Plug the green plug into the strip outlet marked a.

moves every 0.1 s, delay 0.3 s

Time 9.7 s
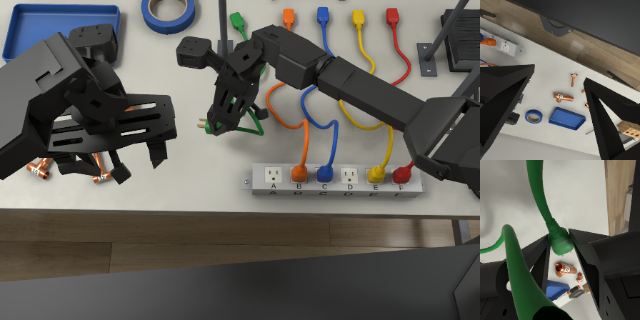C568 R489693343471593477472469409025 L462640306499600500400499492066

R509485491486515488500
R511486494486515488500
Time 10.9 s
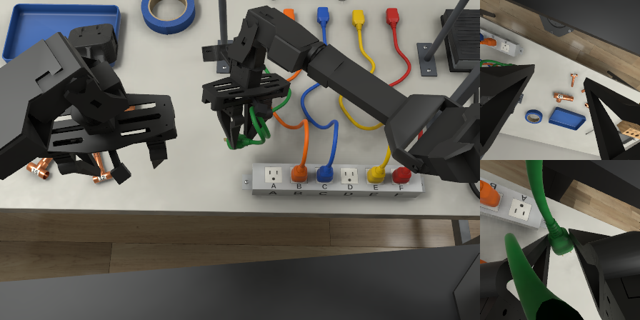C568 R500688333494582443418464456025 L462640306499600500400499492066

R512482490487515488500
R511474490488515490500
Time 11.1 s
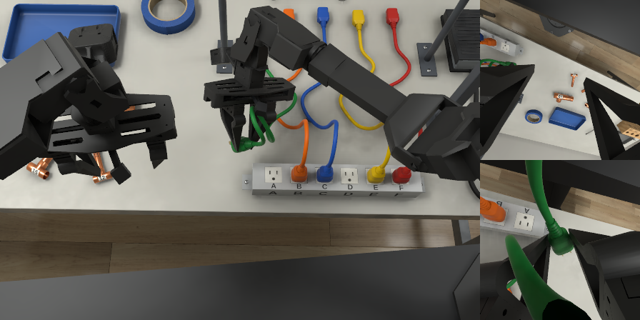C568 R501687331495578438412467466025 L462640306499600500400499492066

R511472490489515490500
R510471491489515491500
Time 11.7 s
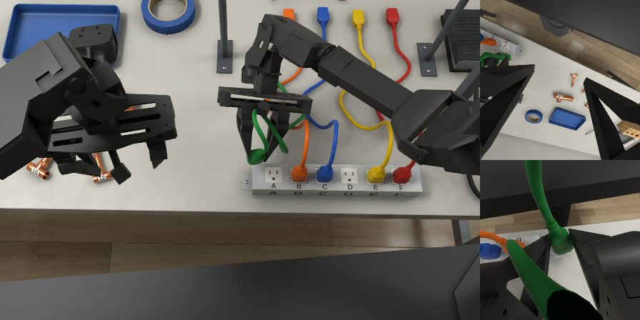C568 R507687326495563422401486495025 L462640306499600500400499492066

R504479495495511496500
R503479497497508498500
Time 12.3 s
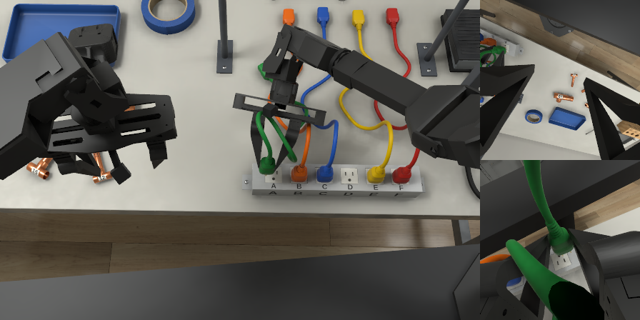C568 R512688322489551415401504515025 L462640306499600500400499492066

R502492501503500499500
R506505501503498496500
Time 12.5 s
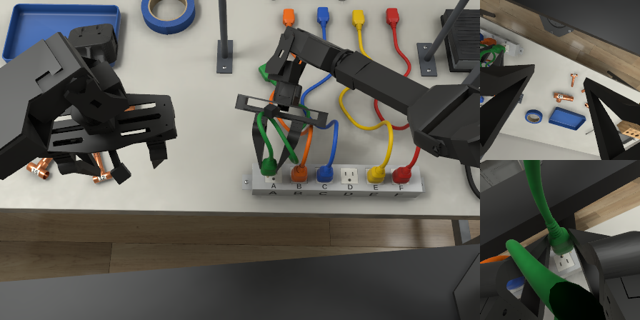C568 R512688321488550414402505517025 L462640306499600500400499492066

R508509502503498495500
R507509502502498496500
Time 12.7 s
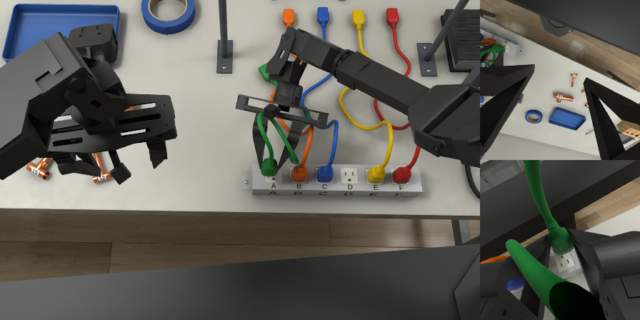C568 R512688321488550414402506517025 L462640306499600500400499492066

R505507501501499497500
hold
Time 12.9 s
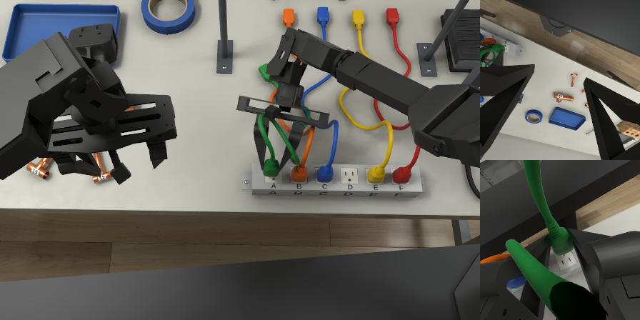C568 R513690322491552415402508516025 L462640306499600500400499492066

hold
hold
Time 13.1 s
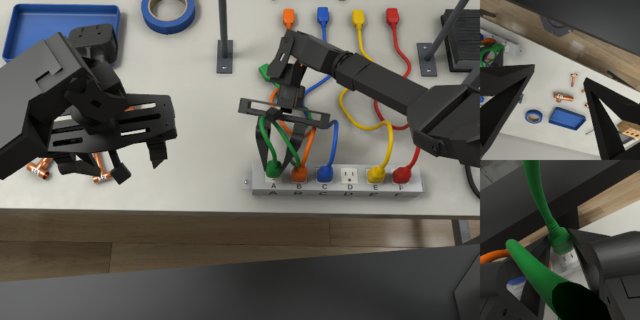C568 R514691322493553415402510515025 L462640306499600500400499492066

hold
R500498503498501504500
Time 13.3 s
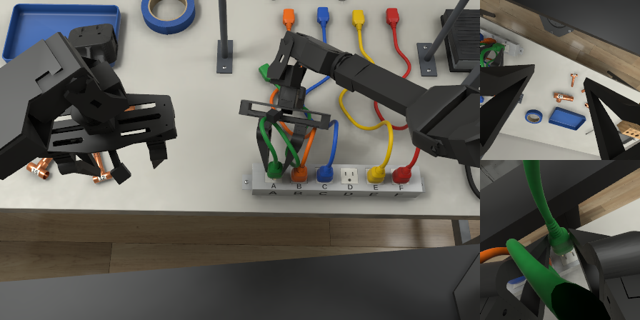C568 R515692322493553415402511515025 L462640306499600500400499492066

R499500504497501506500
R500507505499501505500
R500512504502500501500
R500511503503500499500
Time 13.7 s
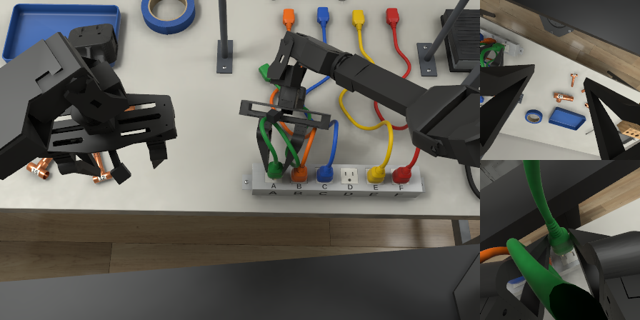C568 R515692322493552415402510515025 L462640306499600500400499492066

R500509502
hold
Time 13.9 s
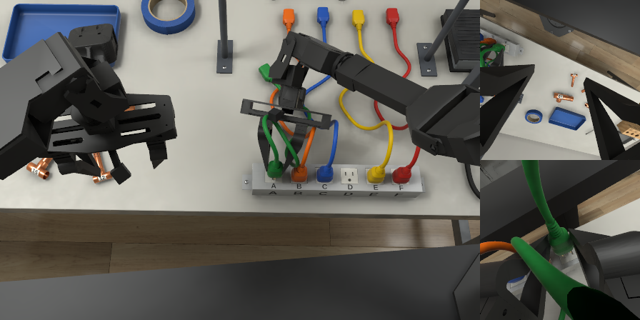C568 R515693323491551414401507515025 L462640306499600500400499492066

hold
R502514501502500498500
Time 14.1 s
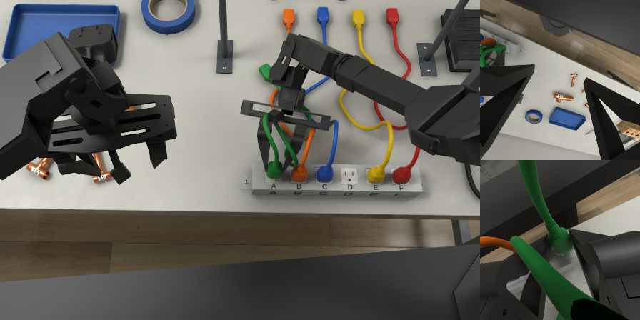C568 R515695323491552415401508515025 L462640306499600500400499492066

R504523501502499497500
R506531500
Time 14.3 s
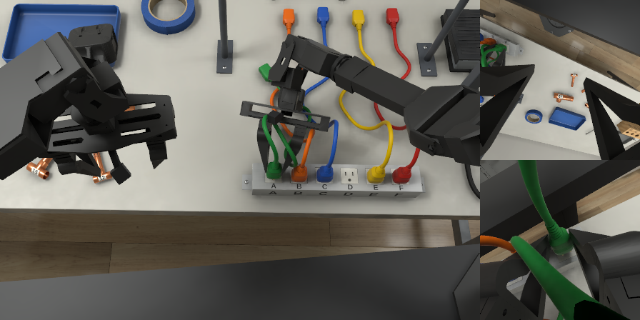C568 R515695323491552415401508515025 L462640306499600500400499492066

R507533500501499496500
R507533500
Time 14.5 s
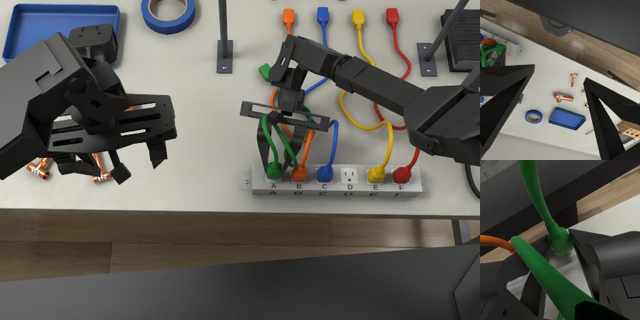C568 R515696323492553415401508515025 L462640306499600500400499492066

hold
hold
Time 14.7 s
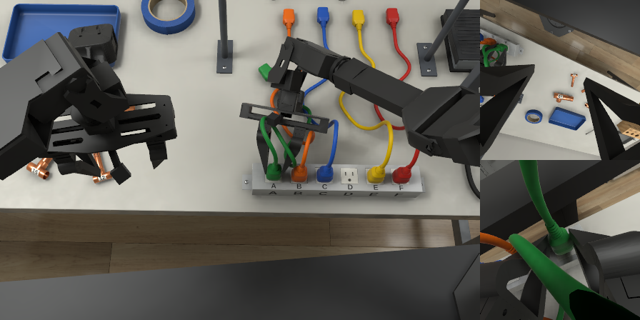C568 R515697323492553415401508514025 L462640306499600500400499492066

hold
hold
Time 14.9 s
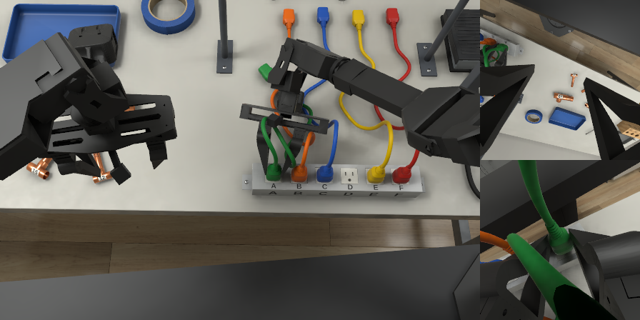C568 R515698323492553415401508514025 L462640306499600500400499492066

R502504501502500499500
R497484502502500503500
R495478502502500504500
R494476502
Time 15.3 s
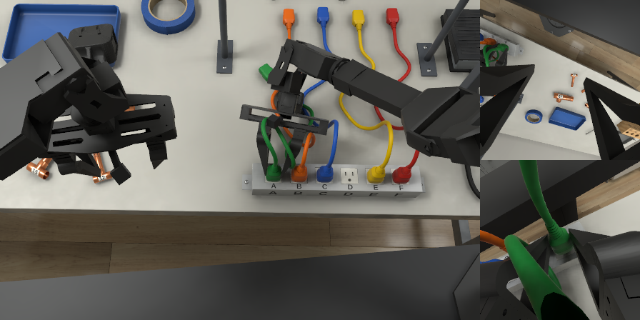C568 R515698323492553415401508514025 L462640306499600500400499492066

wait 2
R496481502502500504510
R497484502502500503500
R499480508504500502500
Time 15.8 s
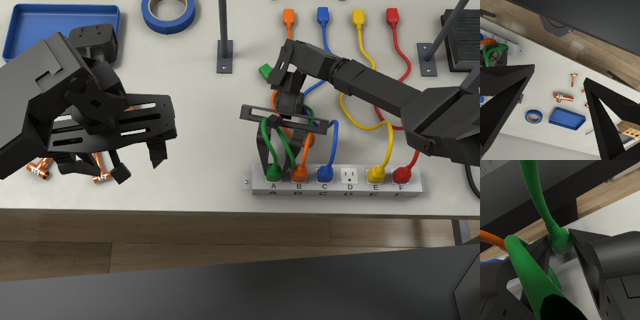C568 R515698323492553415401508514025 L462640306499600500400499492066

R501473517508499501500
R502465526513499501500
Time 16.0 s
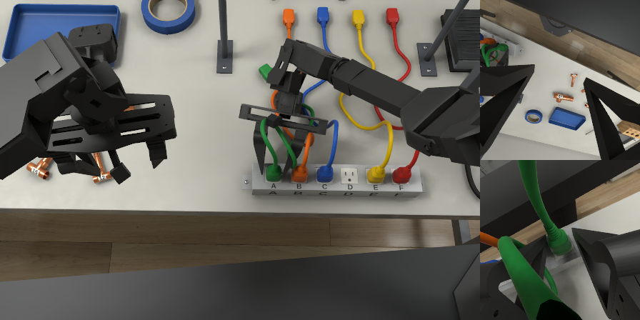C568 R514697323491552415401506515034 L462640306499600500400499492066

R503457534518500501507
R501451537523501503500
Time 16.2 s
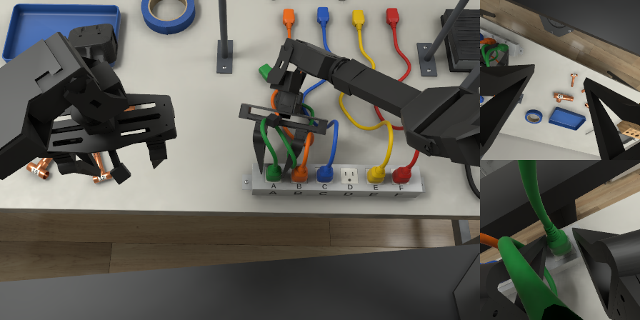C568 R514697323491553416401507515034 L462640306499600500400499492066

R499445537526502503500
R499444533524501503500
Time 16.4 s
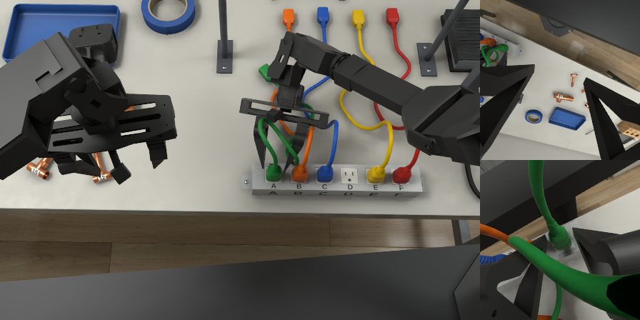C568 R515695327493558419401509514041 L462640306499600500400499492066

R499447527520501503500
R499455518514500503500
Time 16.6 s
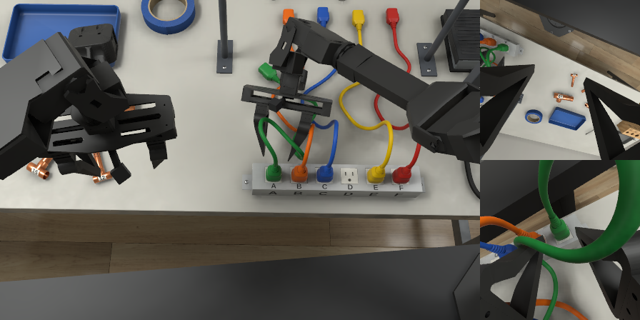C568 R516691332494566425401508515041 L462640306499600500400499492066

hold
R499469506507500504500
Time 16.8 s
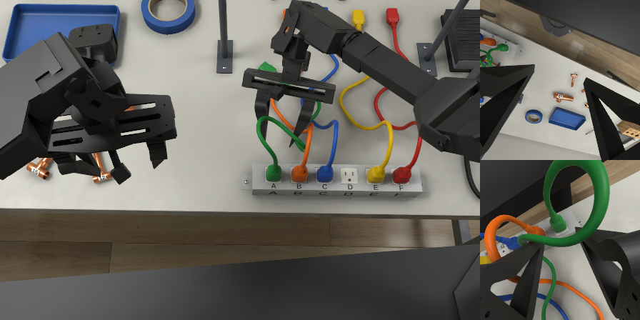C568 R516687337494573432402507516041 L462640306499600500400499492066

hold
hold
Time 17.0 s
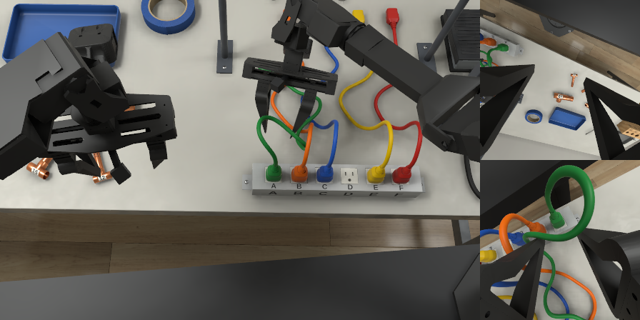C568 R516684338494576435402507516041 L462640306499600499400499492066

hold
R499473509508500504500
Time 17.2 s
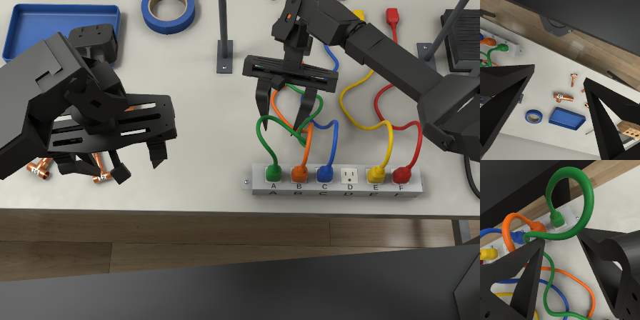C568 R516684338495576435402507516041 L462640306499600499400499492066

R500472515511500503500
R501475523515501502500
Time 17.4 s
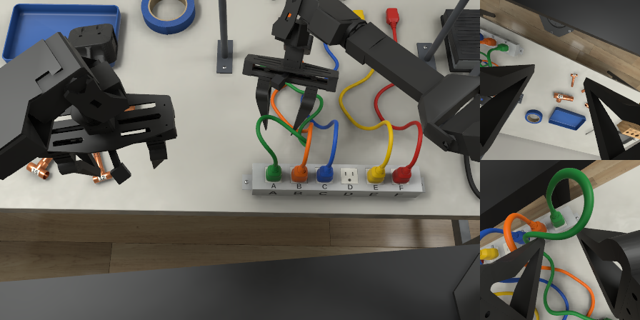C568 R516684338495576435402507516041 L462640306499600499400499492066

R502479529516501501500
R502480529516501500500
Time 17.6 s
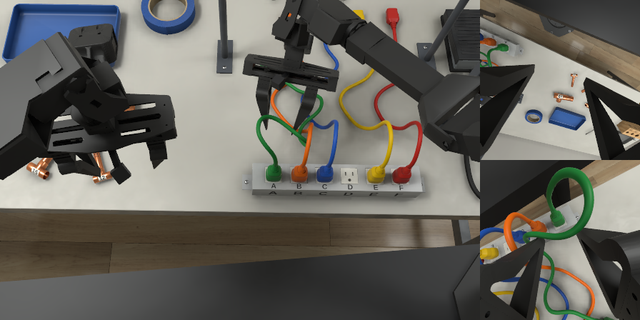C568 R516683340495578437402507516041 L462640306499600499400499492066

R501480526514501501500
R501484517510501501500
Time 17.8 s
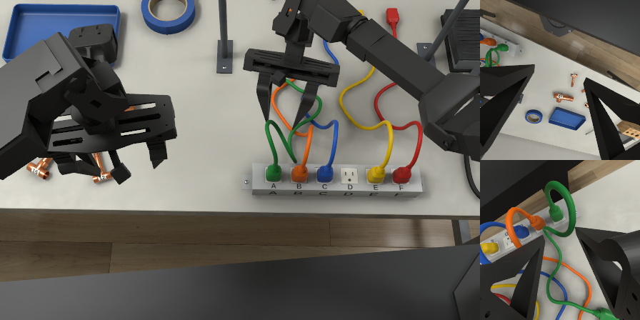C568 R517683343496582442402507516041 L462640306499600499400499492066

R500488510
hold
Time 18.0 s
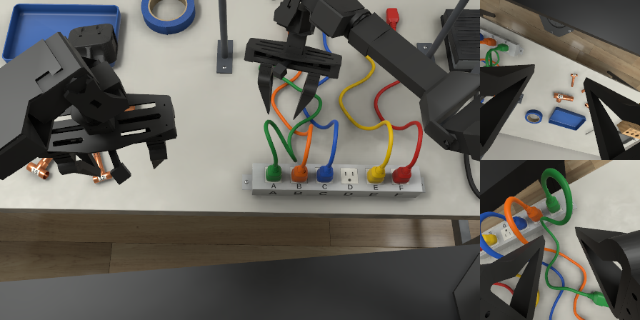C568 R517681347496586449402506517041 L462640306499600499400499492066

hold
hold
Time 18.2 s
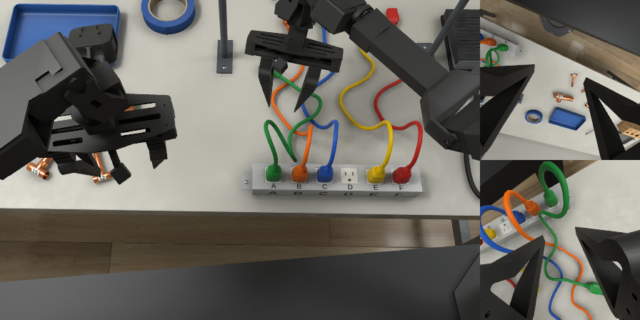C568 R517680349496587451402506517041 L462640306499600499400499492066

hold
R499491503
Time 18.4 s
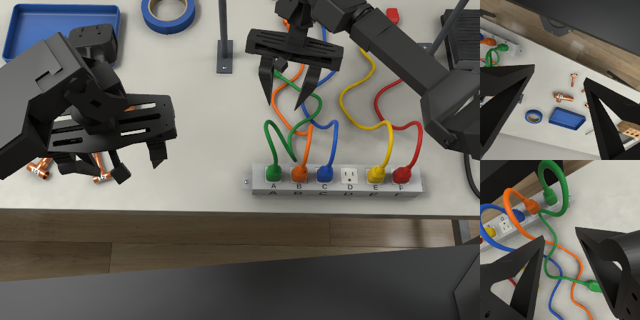C568 R517680349496587452402506517041 L462640306499600499400499492066

hold
hold
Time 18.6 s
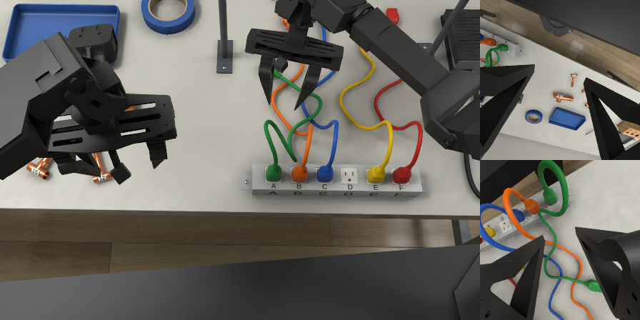C568 R517680349496587452402505517041 L462640306499600499400499492066

hold
hold
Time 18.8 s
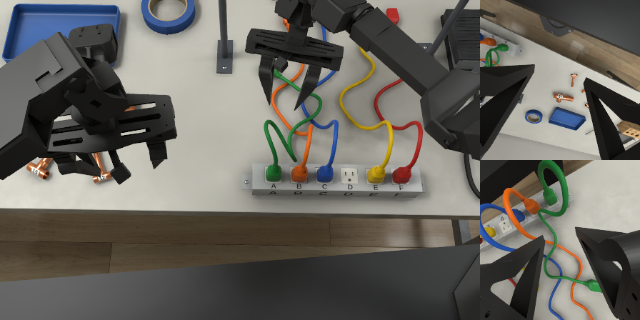C568 R517680349496587452402505517041 L462640306499600499400499492066

hold
hold
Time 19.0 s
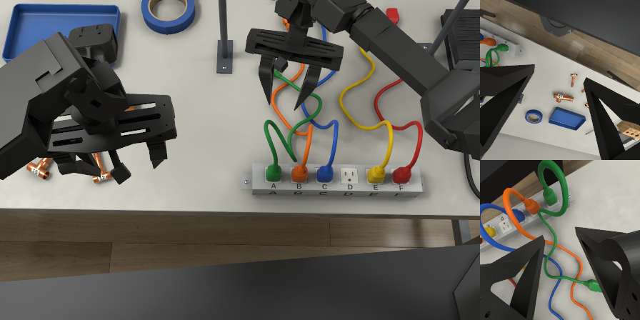C568 R517680349496587452402505517041 L462640306499600499400499492066

hold
hold
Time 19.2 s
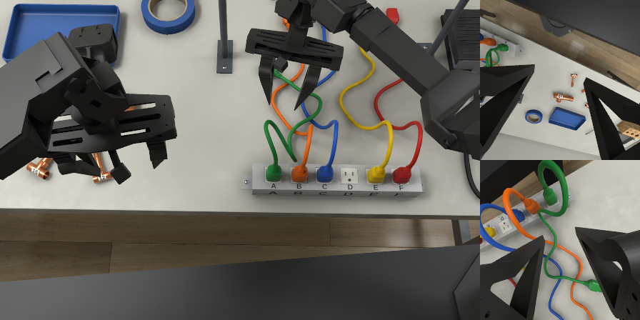C568 R517680349496587452402505517041 L462640306499600499400499492066

done
